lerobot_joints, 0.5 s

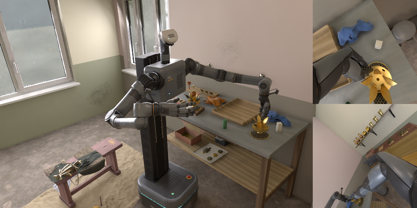R joints -22 51 36 111 -50 56 -154, 440 -343 456, 20 98 -6, 98 -20 -2, 96, tips 17 -10 123, 28 100 125, 6 105 125, -18 104 121. L joints 38 56 -24 60 -116 87 -93, 620 371 126, 5 -63 -77, -5 -78 63, 0, tips 17 -39 123, 24 -54 124, 6 -51 125, -13 -42 57. Torso joints 663. Base. Camera 1044 -1224 933, -61 68 -41, 76 65 -7
{"right_j1.pos": -21.7, "right_j2.pos": 50.7, "right_j3.pos": 36.1, "right_j4.pos": 111.4, "right_j5.pos": -50.3, "right_j6.pos": 55.5, "right_j7.pos": -153.9, "right_grip.pos": 100, "right_thumb_x.pos": 16.7, "right_thumb_y.pos": -10.4, "right_thumb_z.pos": 122.6, "right_index_x.pos": 28.4, "right_index_y.pos": 99.7, "right_index_z.pos": 125.5, "right_middle_x.pos": 5.6, "right_middle_y.pos": 104.7, "right_middle_z.pos": 124.9, "right_ring_x.pos": -17.7, "right_ring_y.pos": 104.3, "right_ring_z.pos": 121.1, "left_j1.pos": 37.7, "left_j2.pos": 56.0, "left_j3.pos": -24.4, "left_j4.pos": 59.8, "left_j5.pos": -115.7, "left_j6.pos": 86.6, "left_j7.pos": -92.7, "left_grip.pos": 0, "left_thumb_x.pos": 17.1, "left_thumb_y.pos": -39.4, "left_thumb_z.pos": 122.8, "left_index_x.pos": 24.1, "left_index_y.pos": -53.5, "left_index_z.pos": 123.9, "left_middle_x.pos": 5.6, "left_middle_y.pos": -50.7, "left_middle_z.pos": 124.6, "left_ring_x.pos": -13.5, "left_ring_y.pos": -42.1, "left_ring_z.pos": 57.2, "t1.pos": 663.0, "forward.pos": 0.0, "left.pos": 0.0, "turn_left.pos": 0.0}

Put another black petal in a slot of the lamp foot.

{"right_j1.pos": -21.7, "right_j2.pos": 50.7, "right_j3.pos": 36.1, "right_j4.pos": 111.4, "right_j5.pos": -50.3, "right_j6.pos": 55.6, "right_j7.pos": -153.9, "right_grip.pos": 100, "right_thumb_x.pos": 16.9, "right_thumb_y.pos": -11.1, "right_thumb_z.pos": 122.1, "right_index_x.pos": 28.7, "right_index_y.pos": 104.1, "right_index_z.pos": 123.8, "right_middle_x.pos": 5.6, "right_middle_y.pos": 104.6, "right_middle_z.pos": 124.9, "right_ring_x.pos": -18.0, "right_ring_y.pos": 104.8, "right_ring_z.pos": 121.1, "left_j1.pos": 37.4, "left_j2.pos": 55.2, "left_j3.pos": -25.0, "left_j4.pos": 58.8, "left_j5.pos": -116.0, "left_j6.pos": 85.1, "left_j7.pos": -93.1, "left_grip.pos": 0, "left_thumb_x.pos": 19.9, "left_thumb_y.pos": -62.2, "left_thumb_z.pos": 112.6, "left_index_x.pos": 23.1, "left_index_y.pos": -41.9, "left_index_z.pos": 119.0, "left_middle_x.pos": 5.6, "left_middle_y.pos": -38.7, "left_middle_z.pos": 118.1, "left_ring_x.pos": -13.2, "left_ring_y.pos": -41.3, "left_ring_z.pos": 57.7, "t1.pos": 663.0, "forward.pos": 0.0, "left.pos": 0.0, "turn_left.pos": 0.0}
